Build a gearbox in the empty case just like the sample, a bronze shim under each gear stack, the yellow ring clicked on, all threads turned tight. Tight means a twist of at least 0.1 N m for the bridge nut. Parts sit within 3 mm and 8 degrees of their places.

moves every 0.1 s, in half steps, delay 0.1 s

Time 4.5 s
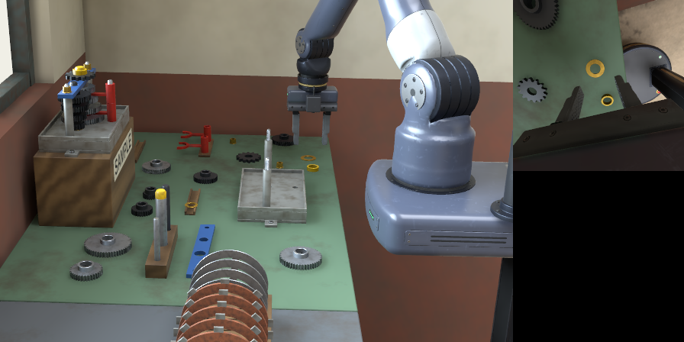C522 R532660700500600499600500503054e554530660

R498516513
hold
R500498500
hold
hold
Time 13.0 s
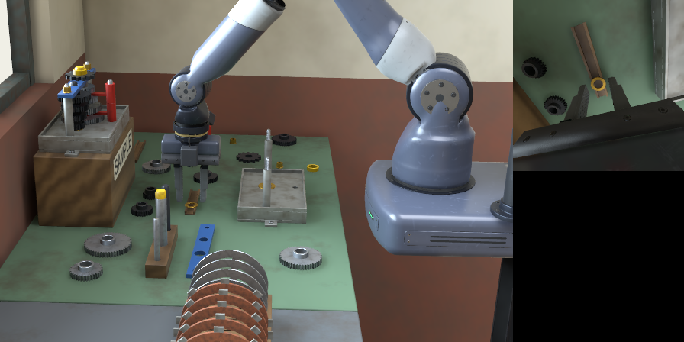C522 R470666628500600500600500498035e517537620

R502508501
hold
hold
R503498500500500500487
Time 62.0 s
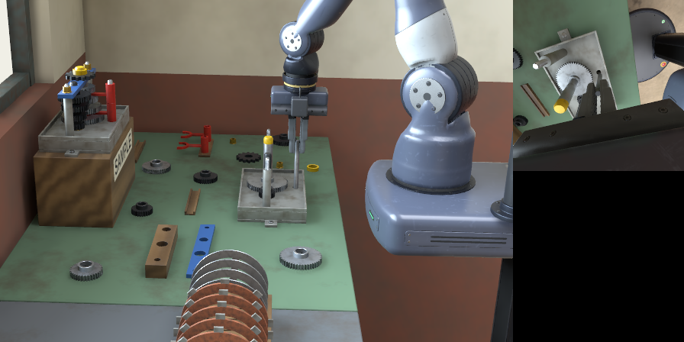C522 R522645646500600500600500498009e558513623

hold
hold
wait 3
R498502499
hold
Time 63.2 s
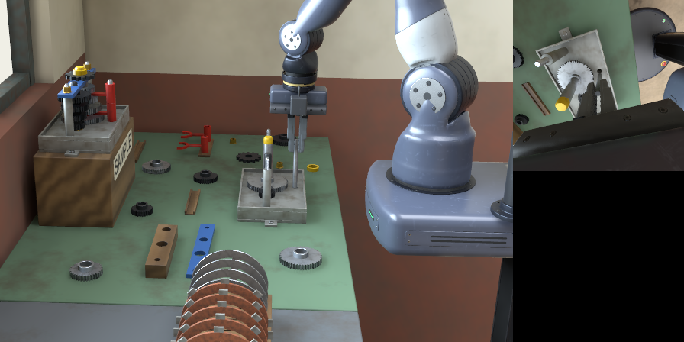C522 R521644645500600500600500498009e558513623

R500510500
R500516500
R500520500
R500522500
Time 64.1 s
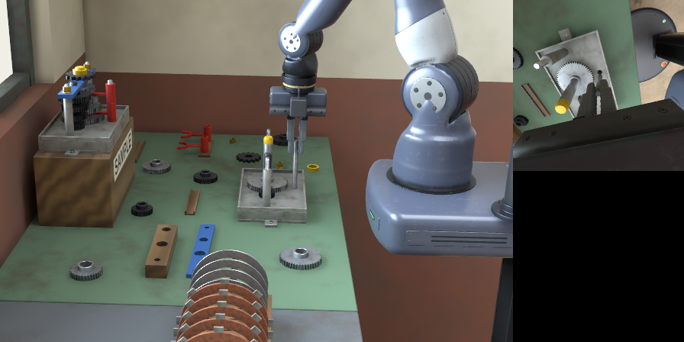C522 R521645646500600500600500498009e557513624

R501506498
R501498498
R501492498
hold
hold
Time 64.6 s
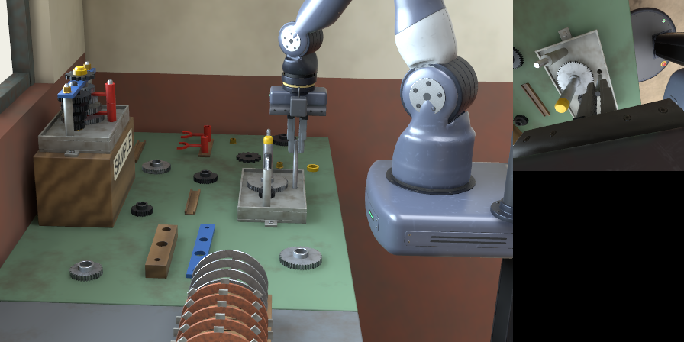C522 R521645645500600500600500498009e558513623

hold
R502502501
R500504503
R500508503
R500510503
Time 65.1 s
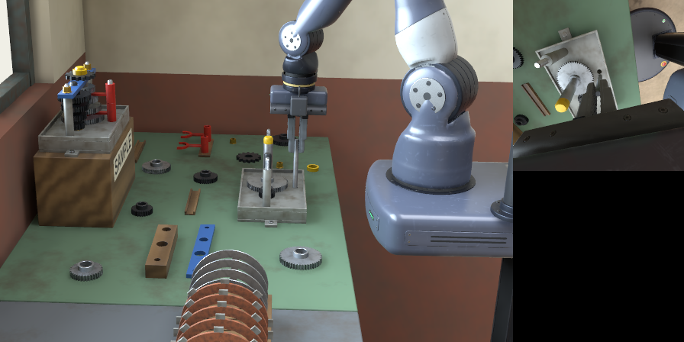C522 R521645646500600500600500498009e558513623

R502512501
R500518500
hold
hold
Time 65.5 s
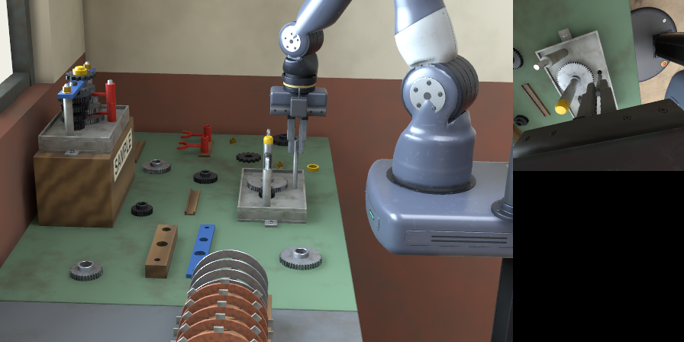C522 R521645646500600500600500498009e557513624

R501504498
R501492498503500500500
R501490498510500500500
R501492498517500500500
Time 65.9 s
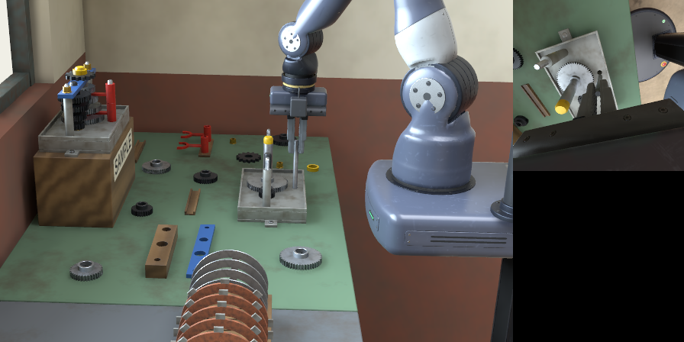C522 R521645646500600500600500498009e558513623

R500494497522500501500
R500494497522500501500
R501496498513500500500
hold
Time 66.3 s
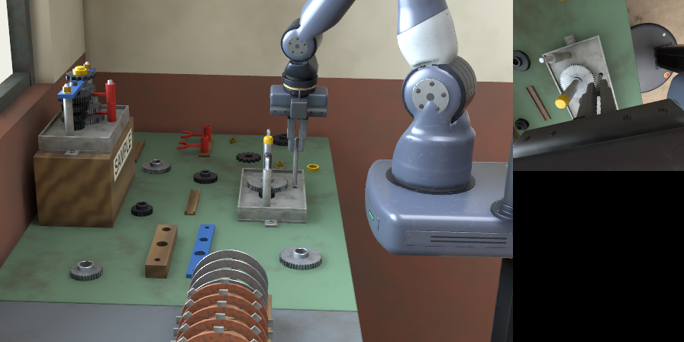C522 R521643645500599515600501499009e560512619

hold
R500502500
R500504500
R500508500
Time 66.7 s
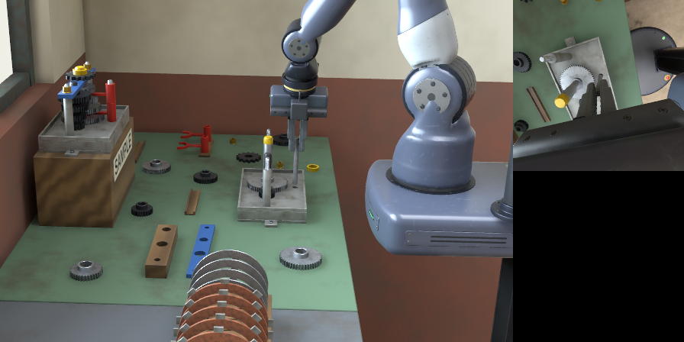C522 R522644645500599517600500498009e560512618

R503510500
R503510500
R500510500
R500510500
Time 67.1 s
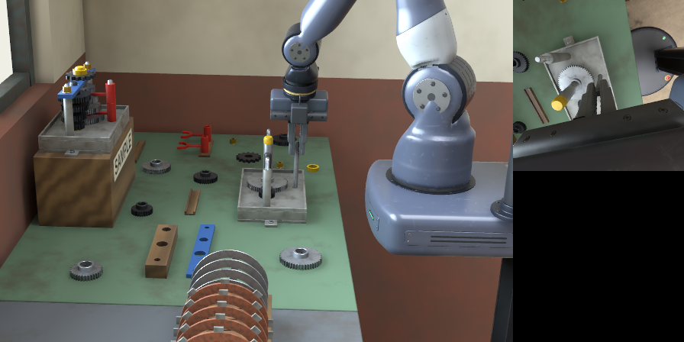C522 R522645645500599517600500499009e558513619

R500510500
R500510500
R500510500
R500512500
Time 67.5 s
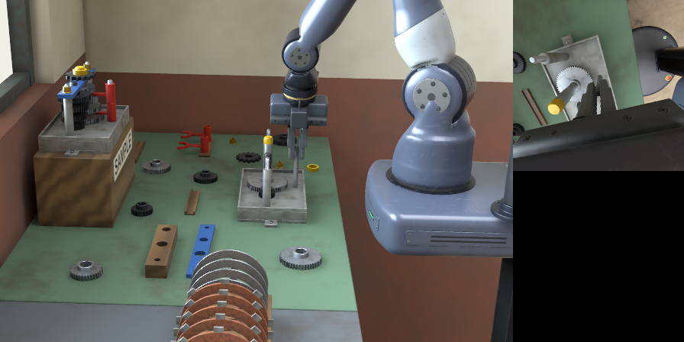C522 R522648645500599516600500498009e555514620

R502510501
hold
R500500500
hold
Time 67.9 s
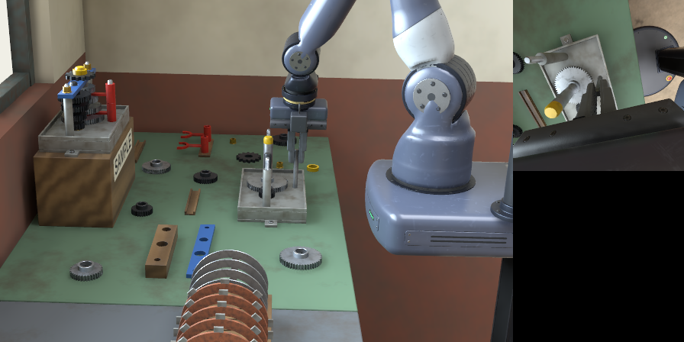C522 R522650645500599517600500498009e553514621

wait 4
R502500501500500500510
hold
hold
hold
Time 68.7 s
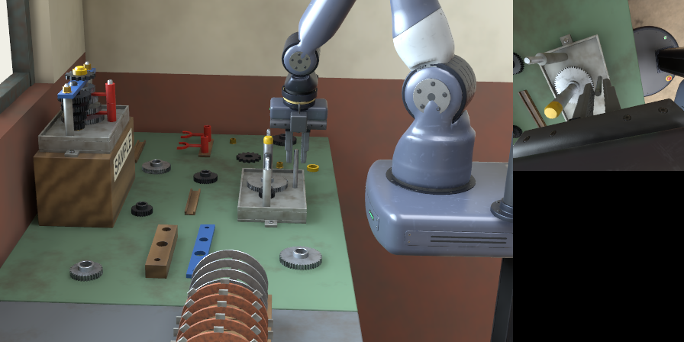C522 R522650645500599517600500498018e553514621

hold
hold
R498486499496500502500
R501470498492500501500
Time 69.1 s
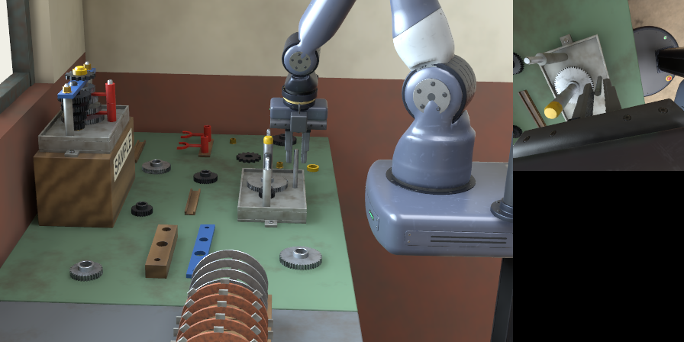C522 R522649645500599516600500499019e553514621

R503450502490500500500
R503438512490500500504
R506442542488500499500
R510458573488500499503
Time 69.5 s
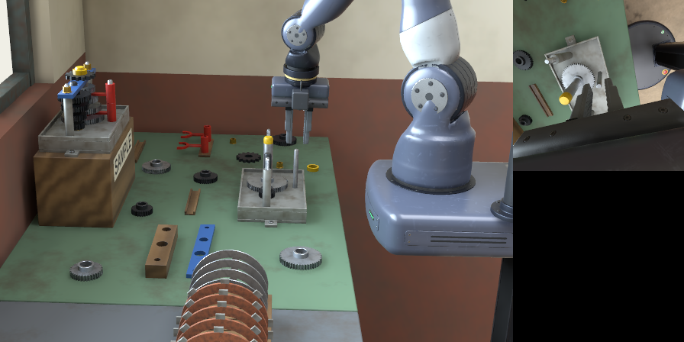C522 R522638647500600509600501499023e564511618

R512478591490500500500
R508492599490500500503
R503502602
R498508603498500499503
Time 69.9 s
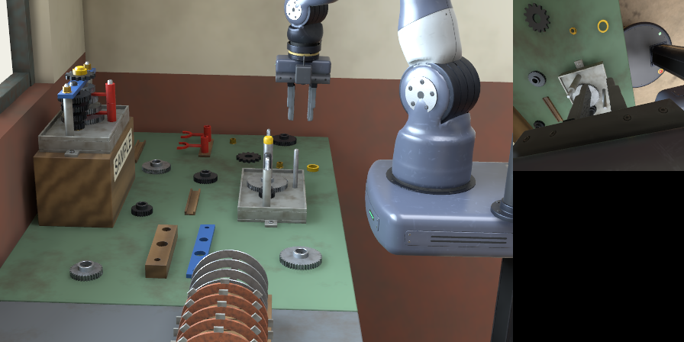C522 R524634667499600500600501498029e565512625

R487514600501500498500
R474520598503500500503
R456524589
R440526580501500498503
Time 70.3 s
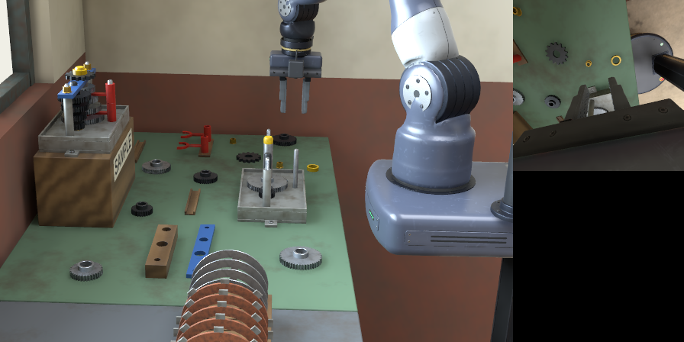C522 R520637689499600500600501498035e558518640

R426528565
R414528551
R408526536
R402526527
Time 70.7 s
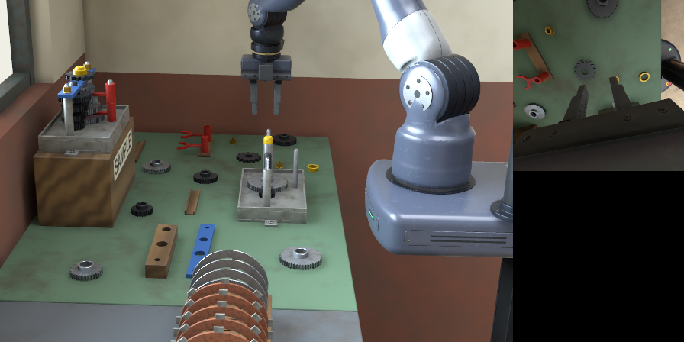C522 R503643703501600500600499499038e546528652

R400528520
R402528514
R408530509
R418532506
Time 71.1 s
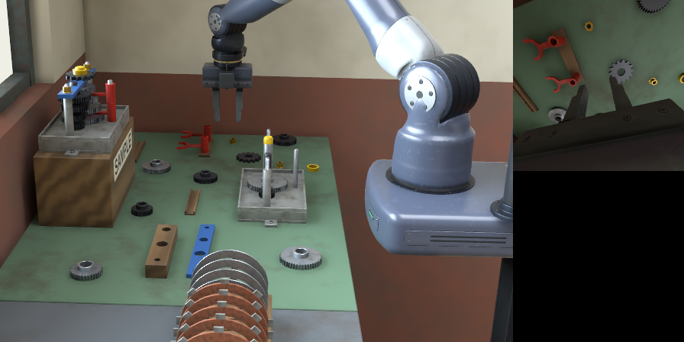C522 R481650707501600500600499499038e533541658

R445528504
R472522501
R490512500
hold
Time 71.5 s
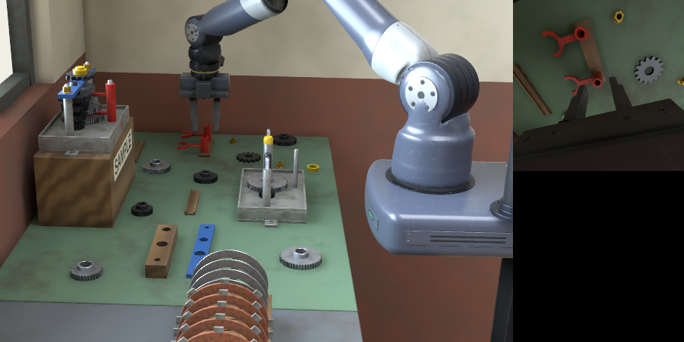C522 R471656708501600500600499499038e524552660

hold
hold
hold
R503496500
R504496498
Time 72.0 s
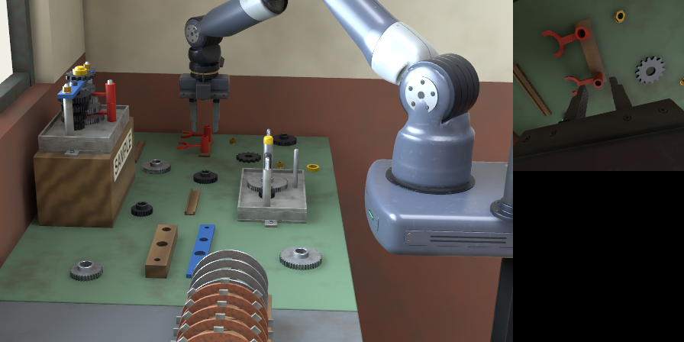C522 R471656708500600500600500499038e524552660

hold
hold
hold
R500512497502500501494
R498526499502502501489
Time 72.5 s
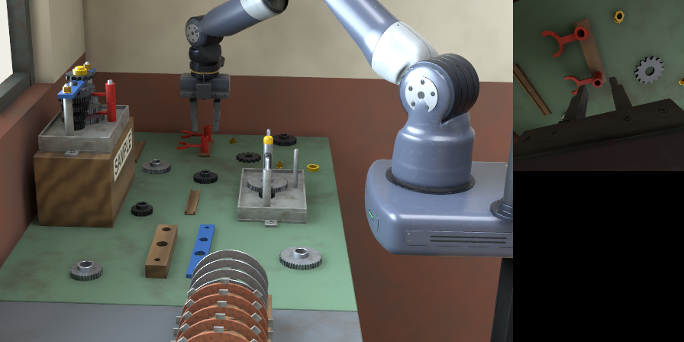C522 R471656708500600500600500499038e524552660

R500530497
R501524498
R503514500
hold
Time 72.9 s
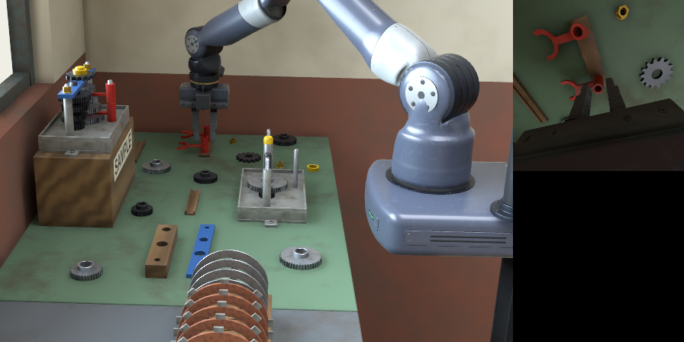C522 R471662707500600501600500498027e523554661

hold
R501498498499500502484
hold
R501498498500500500500
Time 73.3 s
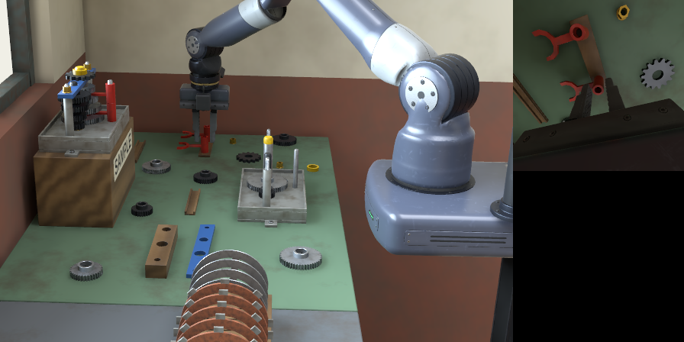C522 R471662708499600500600501498021e523555661

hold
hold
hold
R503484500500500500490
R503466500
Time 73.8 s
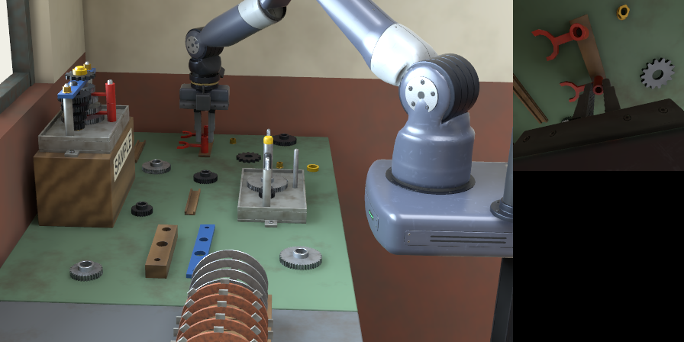C522 R471662707500600500600500498017e523555661

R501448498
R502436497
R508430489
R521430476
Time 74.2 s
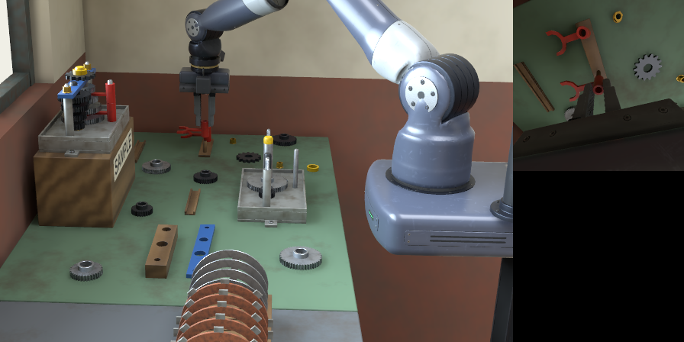C522 R471650707500600501600500498018e525550659

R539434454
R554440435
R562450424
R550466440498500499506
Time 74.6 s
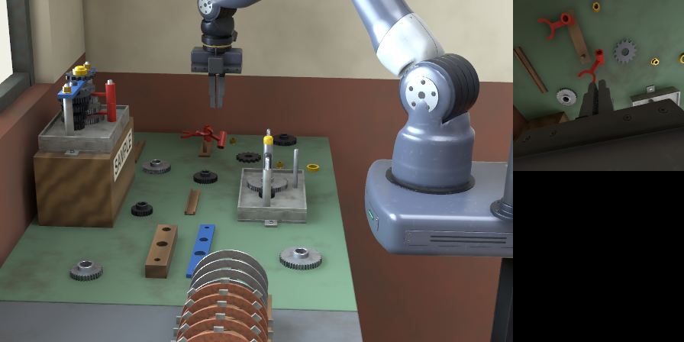C522 R480637696499600501600501498004e533535650

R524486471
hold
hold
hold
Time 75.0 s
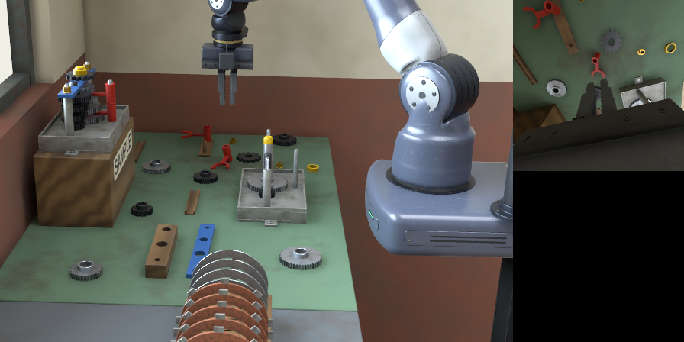C522 R484634691500600500600500498010e539528645

hold
hold
R502512501500478500507
R505526504500456500516
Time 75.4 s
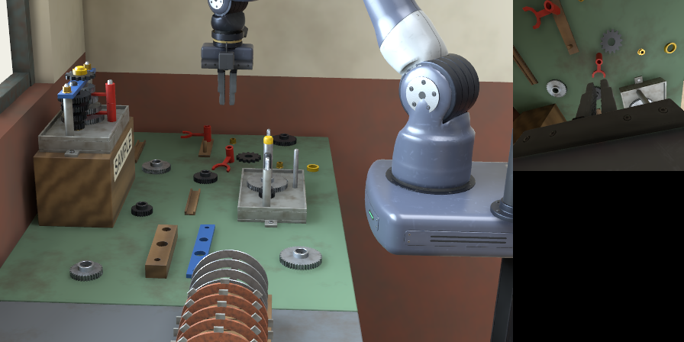C522 R484634691500600500600500500011e539529645

R505540506500440500500
R504544508500428500512
R504548508500422500500
R504548508500422500503
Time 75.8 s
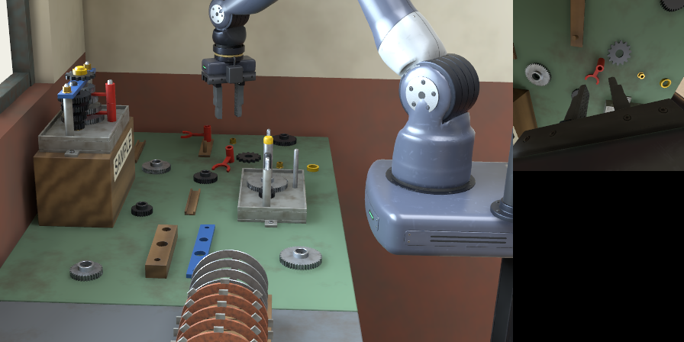C522 R485643692500600500588500547036e536532648

R505548506501424498500
R504546505501424498500
R502540504500434500500
R503530502500448500500
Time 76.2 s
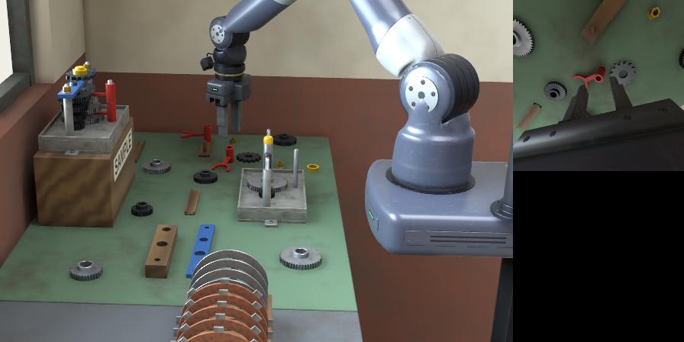C522 R486654694501600500549500587038e533537652

R503516502502470501500
hold
hold
hold
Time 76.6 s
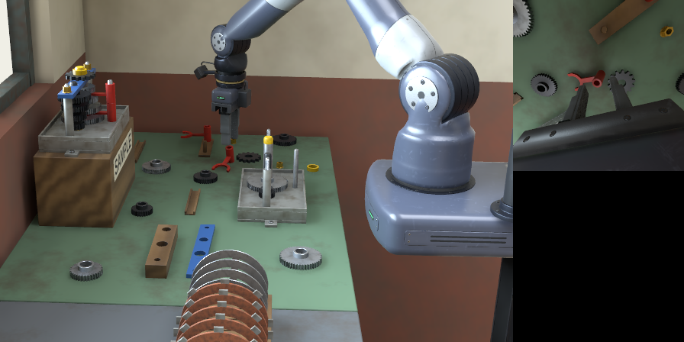C522 R486657694500600500532500595038e531539654

R501512498500502500494
R500526497498502499489
R500530497
R501524498
R503514500
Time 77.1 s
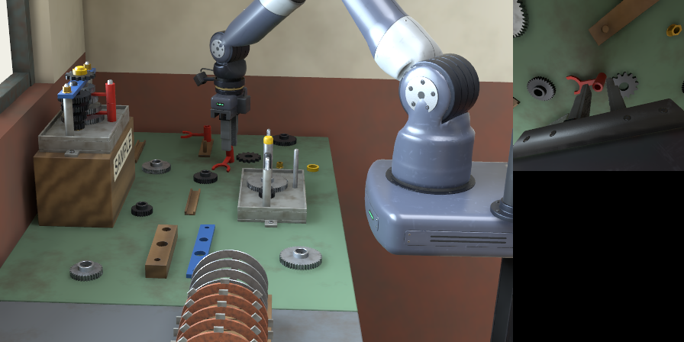C522 R486661694501600500533500595027e530542655

hold
hold
R501498498502500501484
hold
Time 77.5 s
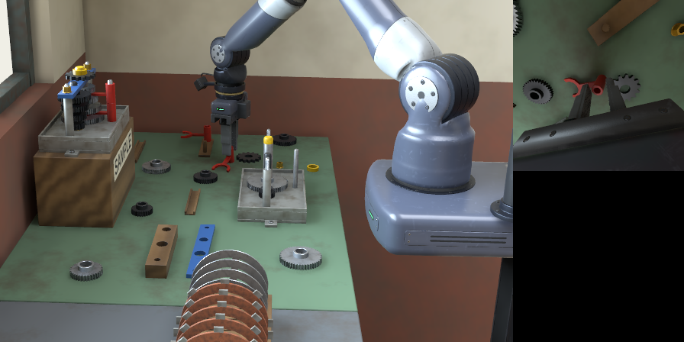C522 R486664694501600500533500594027e529543656

hold
hold
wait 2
R500486500500500500490
R500470500
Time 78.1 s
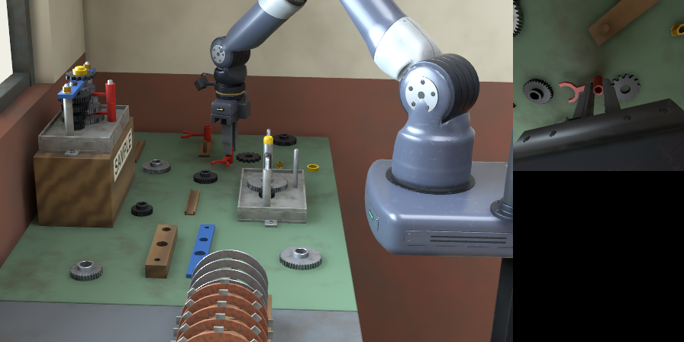C522 R486664694500600500533500594017e529543655

R501452498
R504440498
R508432493500510500500
R514430485498522499500
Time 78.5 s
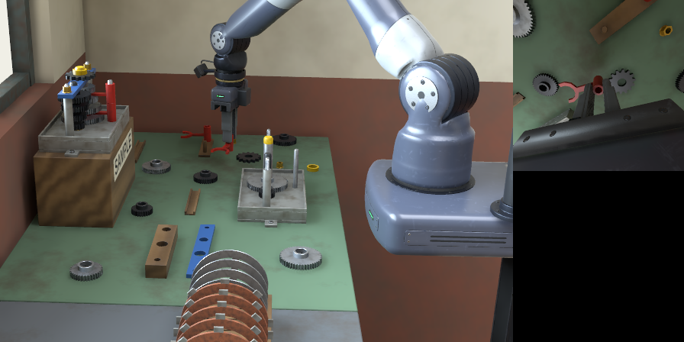C522 R486654694500600500533500595017e532538652

R528430463497536500500
R542434444499546502500
R552440431500550500500
R552450427500552500500
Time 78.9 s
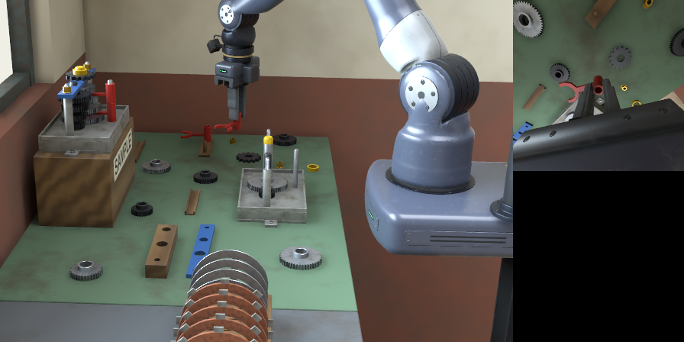C522 R491639687500600500556500583017e541527644

R555456424500552500500
R558460423498550499500
R559462422498550499500
R559468422499550502500
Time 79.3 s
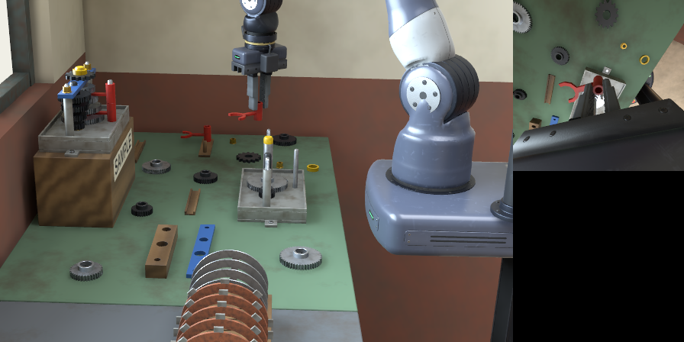C522 R503629670500600500583500556017e554516630

R560472420499552502500
R560480420498552499500
R552496431498546499500
R541514446498536499500
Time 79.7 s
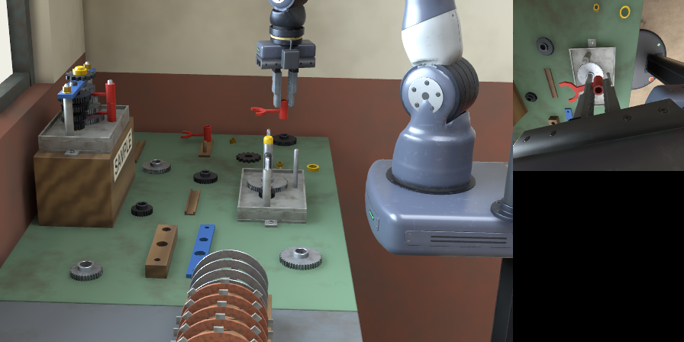C522 R516623653500600500598500519017e570510617

R524524465497526500500
R508526486499516502500
R502516497
hold
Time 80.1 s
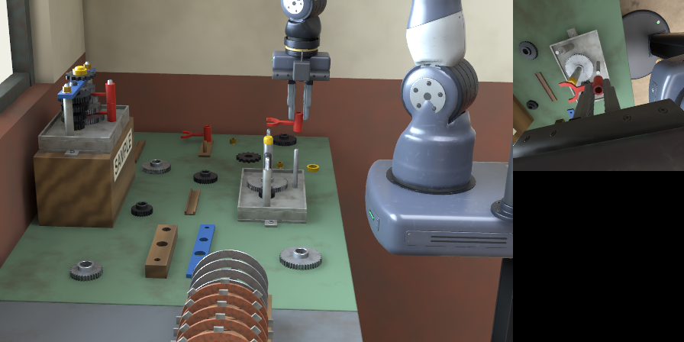C522 R522628645499600500600501498017e573509614

hold
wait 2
R499500502
R498502503
hold
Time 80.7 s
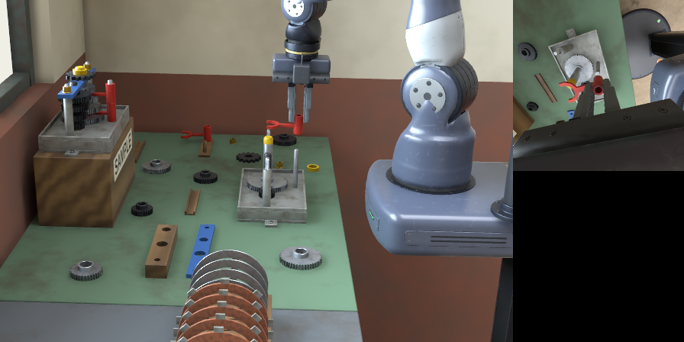C522 R522628645499600500600501498017e573509614

hold
R500498500
hold
R500506500
R500520500
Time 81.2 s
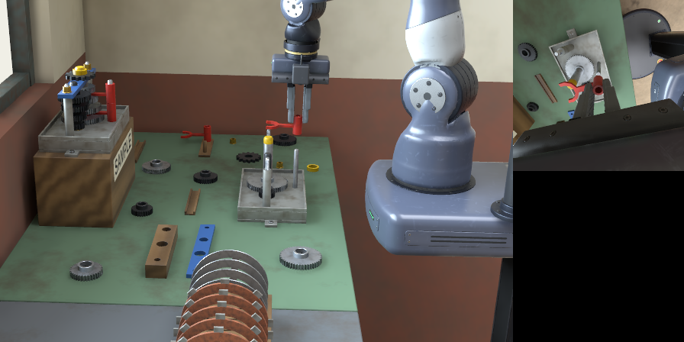C522 R522629645499600500600501498017e572509614

R500532500
R500534500
R500526500
R500518500
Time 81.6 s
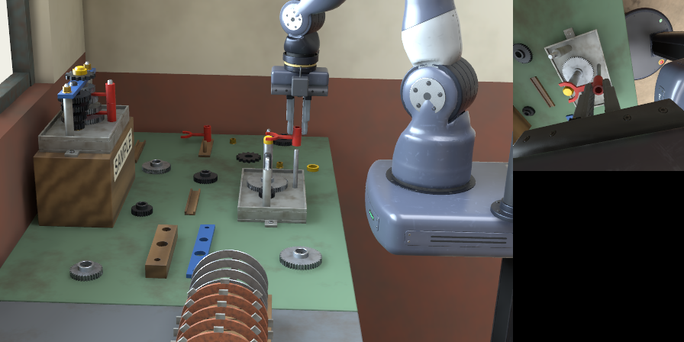C522 R522635645500600500600500498017e567510617

R500514500
R500512500
R500508500
hold
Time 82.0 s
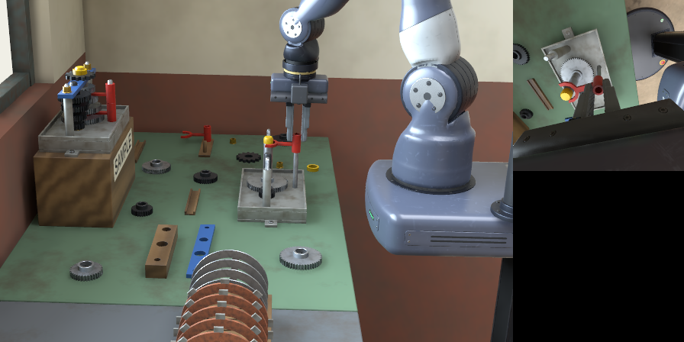C522 R521639645500600500600500498017e564511619

hold
R503500500
hold
R500506500
R500516500
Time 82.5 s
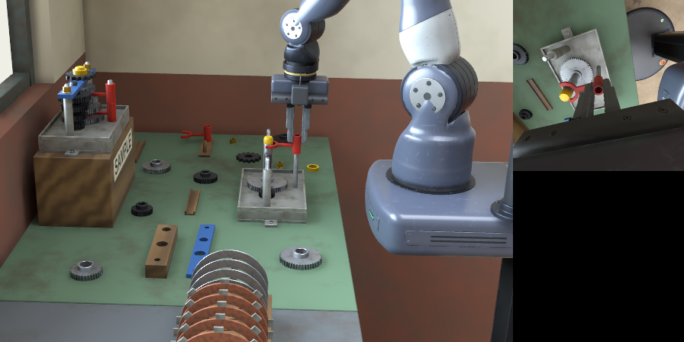C522 R522639645499600500600501498017e564511619

R502532501
R502546501
R500554500
R500552500
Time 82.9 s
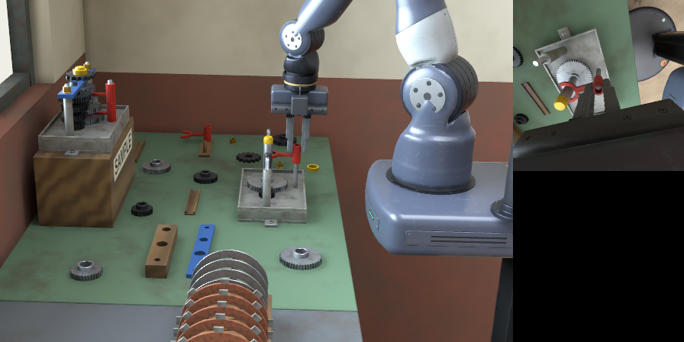C522 R522644645500600500600500498017e558513623

R500542500
R502530501
R502520501
R501516498
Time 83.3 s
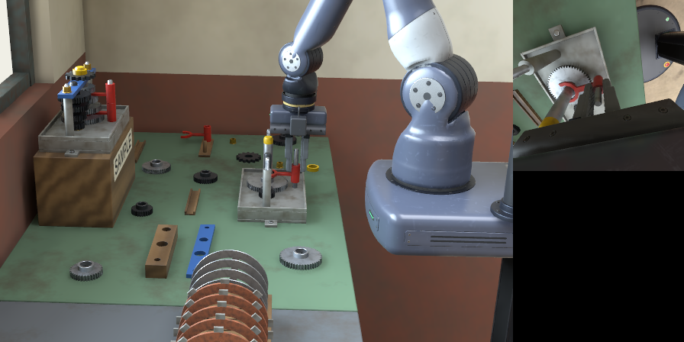C522 R522655645500600500600500498017e548518629

R500510500
R500504500
hold
hold
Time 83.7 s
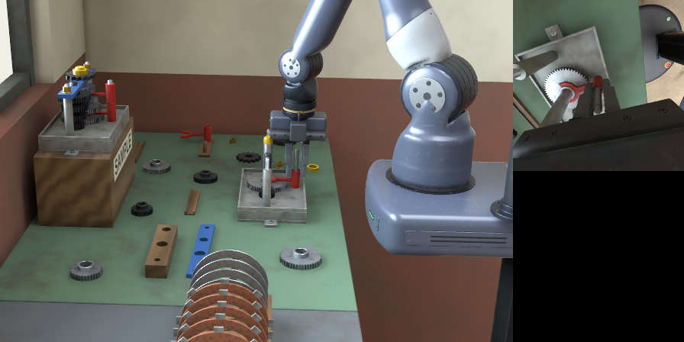C522 R522658645500600500600500498017e546519630

R500500500500502500510
hold
R500500500500500500500
hold
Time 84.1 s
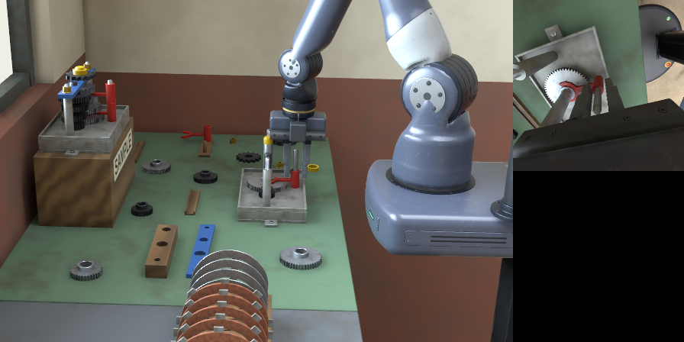C522 R522658645500600500600500497027e546519630

hold
R503500500
hold
hold
hold
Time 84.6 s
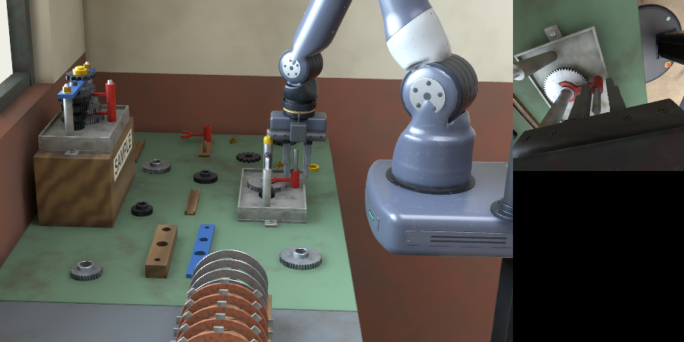C522 R522658645500600500600500497027e546519630

R500484500
R500466500
R500442500
R501426498
R504434491
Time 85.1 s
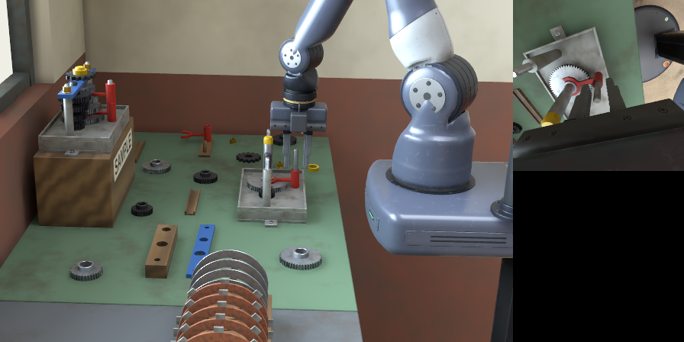C522 R522651645500600500600500497027e553515626

R508456479501500498506
R514478448
R521494418498500499507
R523508402
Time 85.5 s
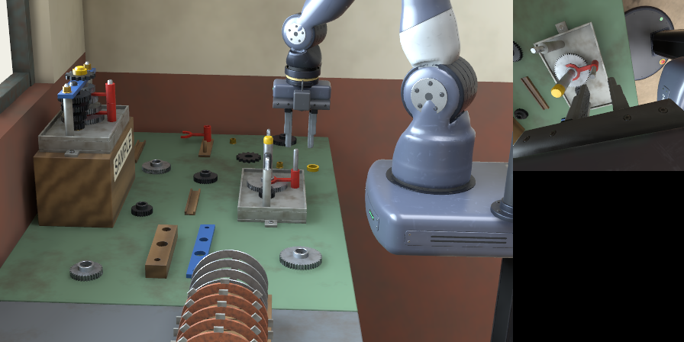C522 R523640639500600501600500497033e565511617

R521518396499500502504
R515522394
R509524392497498500505
R500528393
